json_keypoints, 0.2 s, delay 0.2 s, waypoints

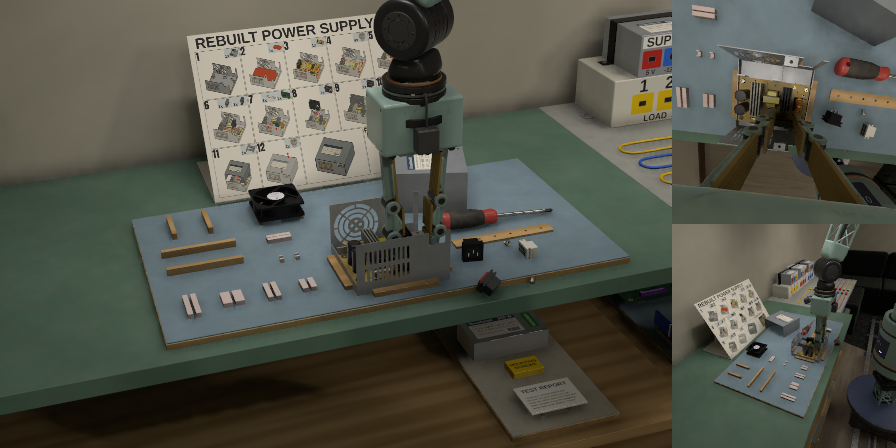R 543 134 66, 0 0 -100, -47 -88 0, 35. Base. Camera -385 1157 816, 65 -61 -46, -69 -72 -3
{"arm": {"points": [543.0, 133.9, 185.6, 555.8, 158.0, 65.6, 530.2, 109.7, 65.6]}, "base": [0.0, 0.0, 0.000]}

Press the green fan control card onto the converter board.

{"arm": {"points": [542.9, 133.8, 177.9, 554.3, 155.5, 57.9, 531.7, 112.1, 57.9]}, "base": [-0.1, -0.2, 0.000]}
